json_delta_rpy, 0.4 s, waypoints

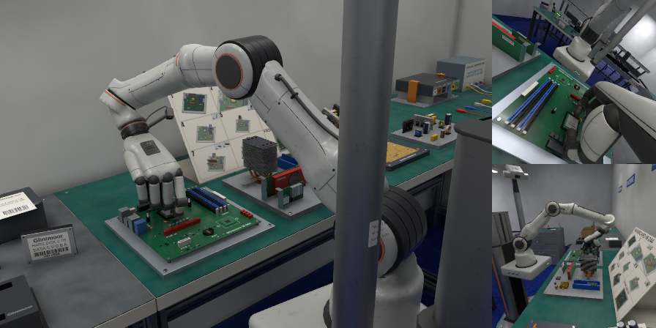R 548 197 11, -2 0 -100, -99 -14 2, 19, tips 24 38 155, 25 94 157, 9 62 95, -14 59 83, -31 58 76. Base. Camera -427 494 534, 82 -43 -38, -48 -88 -4

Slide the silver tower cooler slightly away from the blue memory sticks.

{"arm": {"position": {"x": -0.2, "y": 0.6, "z": 32.5}, "thumb": {"thumb_x": 0.0, "thumb_y": 1.0, "thumb_z": 0.0}, "index": {"index_x": -0.5, "index_y": 0.5, "index_z": 0.0}, "middle": {"middle_x": 0.0, "middle_y": -0.3, "middle_z": 9.0}, "ring": {"ring_x": 0.1, "ring_y": -2.4, "ring_z": 8.3}, "little": {"little_x": 0.9, "little_y": -2.8, "little_z": 5.3}}, "base": {"forward": -0.2, "left": 0.2, "turn_left": 0.0}}
